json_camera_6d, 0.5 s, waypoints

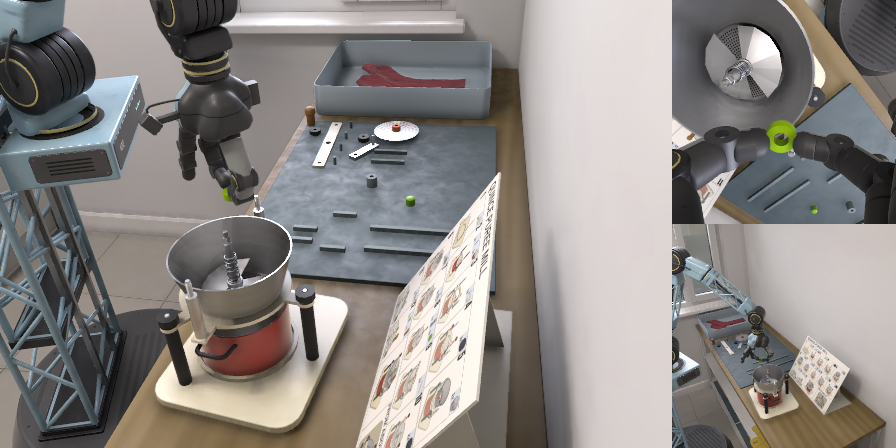R -155 -50 899, 7 82 57, -52 -46 72, 18, tips 0 -24 158, 30 99 175, 0 17 160, -30 94 176. Base. Camera 711, -7 -83 -56
{"arm": {"position": [-0.155, -0.050, 0.899], "rotation": [-0.850, 0.347, -0.395, -0.522, -0.461, 0.717], "gripper": 0.018, "thumb": [0.000, -0.024, 0.158], "index": [0.030, 0.099, 0.175], "middle": [0.000, 0.017, 0.160], "ring": [-0.030, 0.094, 0.176]}, "base": [0.000, 0.000, 0.000]}

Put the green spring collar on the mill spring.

{"arm": {"position": [-0.156, -0.038, 0.881], "rotation": [-0.802, 0.382, -0.459, -0.594, -0.424, 0.684], "gripper": 0.003, "thumb": [0.000, -0.018, 0.155], "index": [0.030, 0.099, 0.175], "middle": [0.000, 0.007, 0.155], "ring": [-0.030, 0.094, 0.176]}, "base": [0.000, 0.000, 0.000]}
